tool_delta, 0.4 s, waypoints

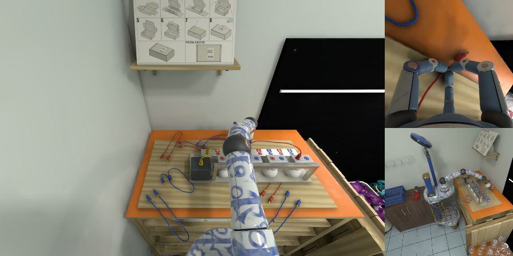R 349 728 745, 18 88 44, 97 -24 8, 8, tips 0 -12 132, 11 6 133, -10 6 132. Base. Head 0 40. Camera 1604, 0 64 76, 100 0 0

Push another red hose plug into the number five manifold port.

R499500501500500500492t500506500i494496500m506496500 B500500500
